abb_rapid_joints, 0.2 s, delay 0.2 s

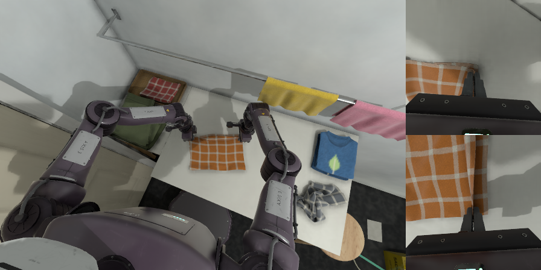R joints 60 14 -89 32 -66 -1 2, 537 -174 23, -12 12 -98, 97 24 -9, 2. L joints 74 13 -125 63 -44 8 70, 490 86 25, -5 -12 -99, 97 24 -8, 2. Torso joints 892. Base. Camera 215 -129 988, 29 16 -94, 23 -97 -9
T_ROB_R: MoveAbsJ [59.7,14.4,-89.3,32.4,-65.7,-0.9,2.4], vmax, fine, tool0;
T_ROB_R: g_MoveTo 2.0;
T_ROB_L: MoveAbsJ [73.6,12.8,-125.4,63.0,-44.1,7.7,70.3], vmax, fine, tool0;
T_ROB_L: g_MoveTo 2.3;
Set_torso [892.5];
Set_base [0.0,0.0,0.0];

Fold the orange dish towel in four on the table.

T_ROB_R: MoveAbsJ [59.8,13.1,-89.6,30.2,-65.7,-0.1,1.6], vmax, fine, tool0;
T_ROB_R: g_MoveTo 17.0;
T_ROB_L: MoveAbsJ [73.2,11.9,-125.6,59.7,-44.3,9.6,68.9], vmax, fine, tool0;
T_ROB_L: g_MoveTo 17.3;
Set_base [0.0,0.2,0.0];
